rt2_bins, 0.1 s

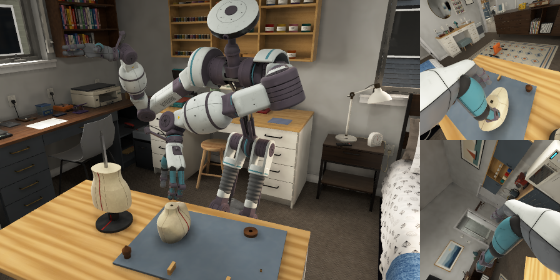R 604 -449 674, 87 49 6, 49 -87 2, 119, tips 21 -14 152, 30 130 154, 6 130 155. L 674 107 202, 24 -11 -96, -41 -91 0, 76, tips 21 -10 153, 30 -106 154, 6 -107 154. Camera 1344 821 754, -74 -57 -35, -60 80 -2

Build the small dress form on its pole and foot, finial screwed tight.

0 128 128 128 128 128 128 0 128 128 128 128 128 128 128 128 128 127 131 123 127 126 131 92 128 128 128 128 128 128 128 128 128
